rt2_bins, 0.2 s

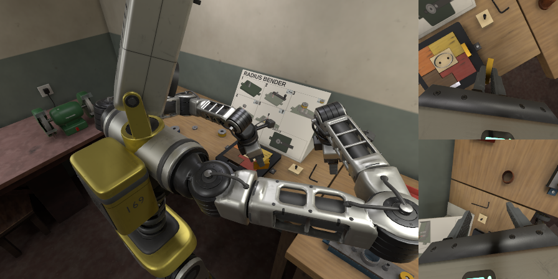R 463 -332 185, 39 -11 -91, -81 -51 -29, 78. L 376 -134 115, 32 -23 -92, -66 -75 -4, 12. Base. Camera -163 -442 702, 54 57 -62, 69 -72 -6

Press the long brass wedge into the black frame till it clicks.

0 128 128 128 128 128 128 74 127 140 128 131 128 100 255 128 128 128
